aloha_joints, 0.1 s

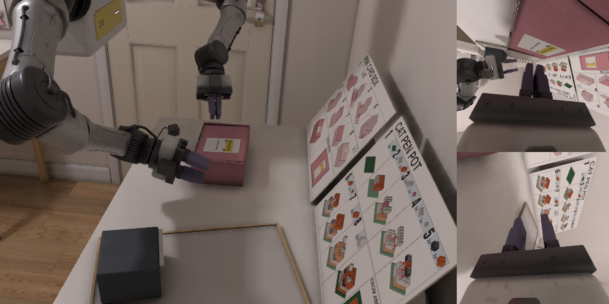R joints 60 72 -120 129 -44 -69 30, 397 -333 907, 95 1 -31, 31 0 95, 30. L joints 78 21 -111 116 -145 33 48, 395 -90 938, 18 -71 -68, 96 26 -3, 5. Torso joints 469. Base. Camera 546 -1200 1473, -9 86 -51, 99 12 3
[1.366, 0.366, -1.938, 2.020, -2.536, 0.571, 0.841, 0.05, 1.045, 1.253, -2.093, 2.255, -0.766, -1.204, 0.524, 0.32, 0.469, 0.000, 0.000, 0.000]

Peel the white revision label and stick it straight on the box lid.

[1.440, 0.503, -1.981, 2.125, -2.513, 0.515, 0.821, 0.32, 1.045, 1.252, -2.093, 2.255, -0.765, -1.205, 0.524, 0.32, 0.469, 0.000, 0.000, 0.000]
